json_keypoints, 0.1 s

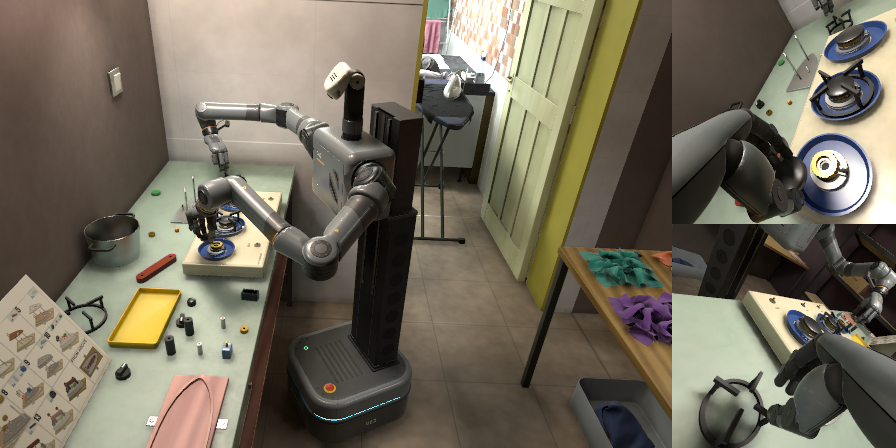R 329 -600 916, 0 9 -100, -6 99 9, 22, tips 17 27 124, 25 66 125, 6 66 125, -13 40 67. L 530 -22 954, -1 -2 -100, -30 95 -2, 35, tips 17 -18 123, 26 -70 125, 6 -68 124, -14 -43 56. Base. Camera 770 1312 1762, -40 -77 -50, -90 44 4
{"right": {"points": [329.5, -611.0, 1035.7, 330.4, -620.8, 914.3, 328.0, -579.0, 918.1], "thumb": [16.9, 27.5, 123.5], "index": [25.3, 66.1, 124.7], "middle": [5.6, 65.8, 124.7], "ring": [-13.1, 40.1, 66.6]}, "left": {"points": [530.7, -19.7, 1074.0, 521.6, 4.2, 953.6, 537.9, -47.9, 954.4], "thumb": [16.8, -18.0, 123.2], "index": [25.7, -70.4, 124.7], "middle": [5.6, -67.7, 123.7], "ring": [-13.6, -43.0, 56.4]}, "base": [0.0, 0.0, 0.000]}

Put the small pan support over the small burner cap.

{"right": {"points": [331.0, -612.7, 1022.3, 331.2, -620.4, 900.7, 329.2, -578.6, 905.3], "thumb": [17.0, 27.4, 123.5], "index": [25.0, 66.2, 124.7], "middle": [5.6, 65.9, 124.7], "ring": [-13.1, 40.1, 66.8]}, "left": {"points": [521.1, -26.4, 1069.9, 514.1, -9.7, 949.6, 526.3, -47.6, 950.2], "thumb": [18.5, -34.5, 120.2], "index": [24.7, -61.3, 122.7], "middle": [5.6, -61.8, 121.8], "ring": [-13.4, -42.6, 56.4]}}
